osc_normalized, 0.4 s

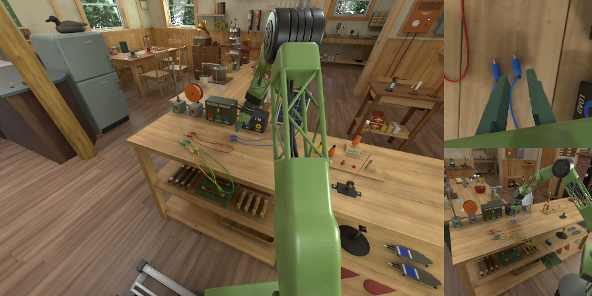R 914 14 929, 7 37 -93, 98 -18 0, 26. Base. Head -6 38. Camera 26 186 1502, 78 -8 -62, -10 -100 0

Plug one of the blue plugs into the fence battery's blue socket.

[-0.007, 0.066, -0.239, 0.000, 0.000, 0.000, 0.51, 0.000, 0.000, 0.000, 0.000, 0.000]
